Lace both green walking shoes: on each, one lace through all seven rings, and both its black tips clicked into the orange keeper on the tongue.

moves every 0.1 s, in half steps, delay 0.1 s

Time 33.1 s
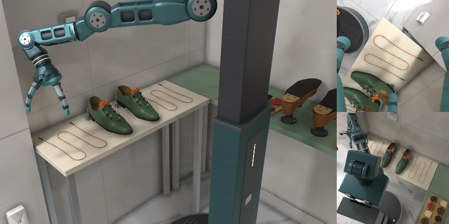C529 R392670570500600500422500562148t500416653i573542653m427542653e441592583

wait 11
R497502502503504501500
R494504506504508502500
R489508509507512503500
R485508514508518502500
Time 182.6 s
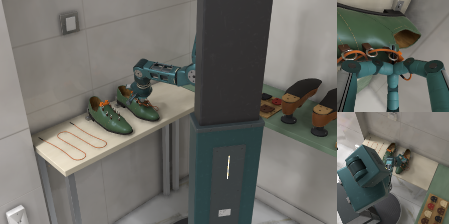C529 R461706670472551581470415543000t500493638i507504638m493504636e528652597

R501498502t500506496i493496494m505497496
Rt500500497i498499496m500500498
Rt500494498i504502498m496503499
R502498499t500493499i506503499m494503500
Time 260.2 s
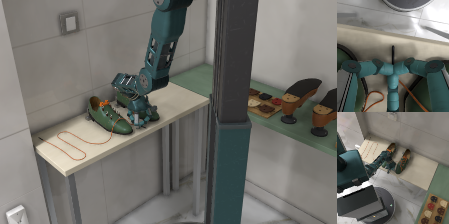C529 R465733633500600500409500460000t500493638i507504638m493504636e486648578

hold
R501494497
R501482497
R502470499t500508494i491495492m507496494
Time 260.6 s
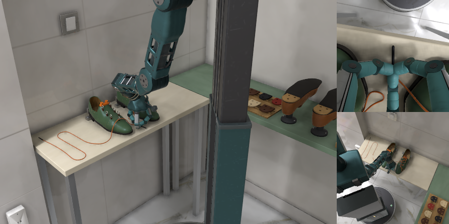C529 R465732633500600500409500460000t500494638i507504638m494504636e486648578

R502468499t500506496i493496495m505497496
R502478499i494497495m504498497
hold
hold
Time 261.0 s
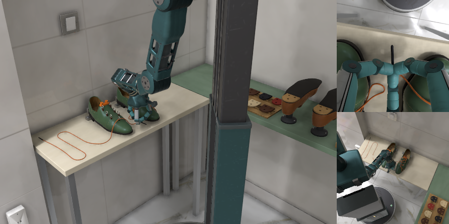C529 R465727632500600500409500459000t500493638i507504638m493504636e487649576

R498500501
hold
hold
hold
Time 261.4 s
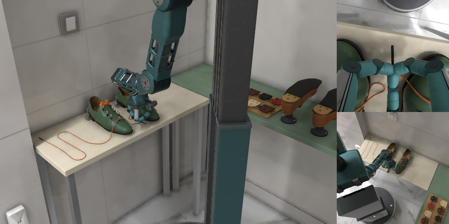C529 R465727633500600500409500459000t500493638i507504638m493504637e487649576

R495488496508512502500
R490476492516526506500
R481468486529550515500
R475466483537572524500
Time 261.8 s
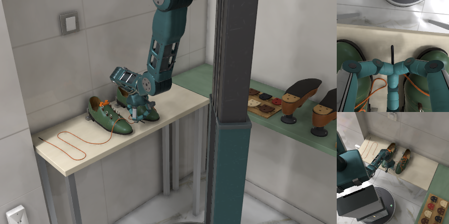C529 R464724632497600508404500471000t500493638i507504638m493504637e488649573

R475464483537588531500
R475464487533592536500i493496495m506497496
R473466491527592542500t500507495i492495494m506496495
R473468496524592544500t500508495i491495493m507496495
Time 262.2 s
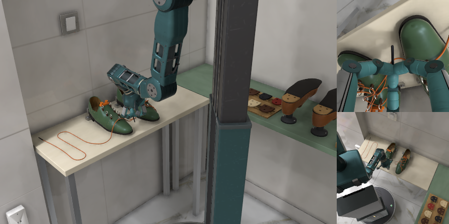C529 R458716629489592537407478528000t500493638i507504638m493504636e493651566

R473470499519592547500t500509494i490494492m508495494
R471474502514592548500i489494491m509495493
R468484506512592547500
R463492509508588542500
